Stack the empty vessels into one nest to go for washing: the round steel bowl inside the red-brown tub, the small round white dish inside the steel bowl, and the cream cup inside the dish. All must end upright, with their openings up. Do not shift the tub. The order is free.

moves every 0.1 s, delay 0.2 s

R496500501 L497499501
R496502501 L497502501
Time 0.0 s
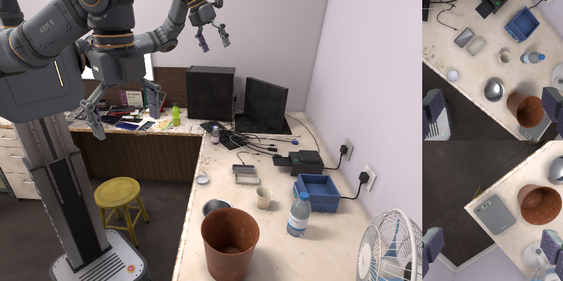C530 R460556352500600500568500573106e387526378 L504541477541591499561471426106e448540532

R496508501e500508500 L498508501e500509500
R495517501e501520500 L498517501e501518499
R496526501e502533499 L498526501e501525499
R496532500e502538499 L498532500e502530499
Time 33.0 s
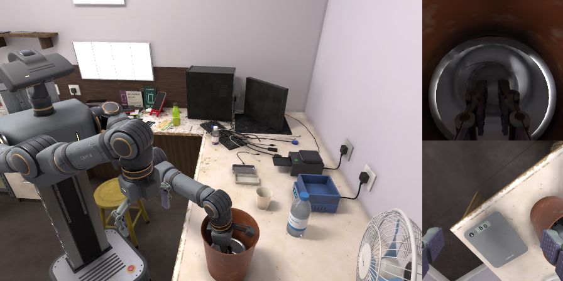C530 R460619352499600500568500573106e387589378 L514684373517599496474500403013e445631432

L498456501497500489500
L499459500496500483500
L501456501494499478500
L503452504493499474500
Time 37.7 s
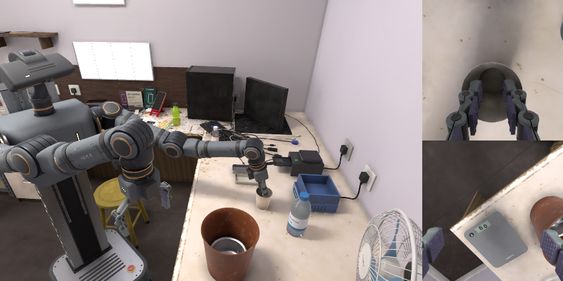C530 R460619352499600500568500573106e387589378 L555677441528596505516500401031e462633465

hold
L497491500
L496482499
L493468494500501500500
L490457487500503500500
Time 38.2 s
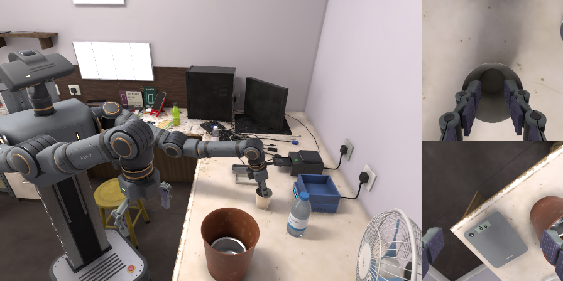C530 R460619352499600500568500573106e387589378 L555676441528596505516500401034e462633466

L485450479500505500500
L482448475500506500500
L480449472500507500500
L479450470500507500500
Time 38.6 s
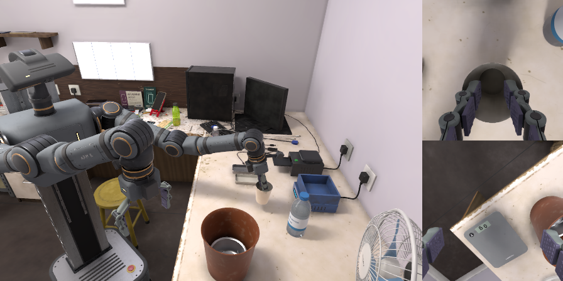C530 R460619352499600500568500573106e387589378 L552664437528596504513500401034e463630464

L479451468500508501500
L478453466500508501500
L476457464500509501500
L474461461500509500500
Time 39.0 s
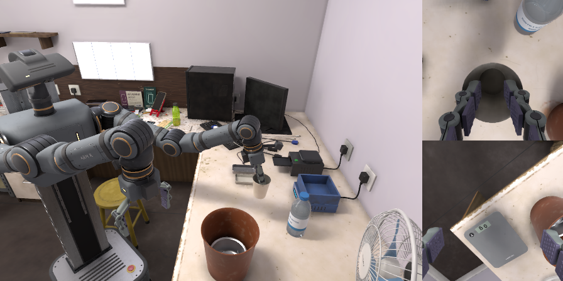C530 R460619352499600500568500573106e387589378 L546646427528596501505500400034e462625457

L471467458500509500500
L469473455500509501500
L468480452500509501500
L468486450500509501500
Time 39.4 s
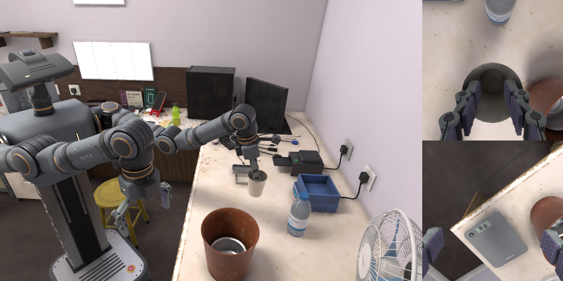C530 R460619352499600500568500573106e387589378 L538633413528596498494500400034e460618449

L467492450500508500500
L466496450500507500500
L466498450500507500500
L467498451500506500500
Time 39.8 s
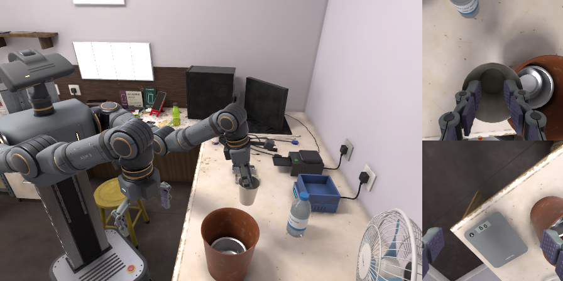C530 R460619352499600500568500573106e387589378 L528627396526596496483501401034e455613439

L471499457499505500500
L477498466499503500500
L485499480
hold
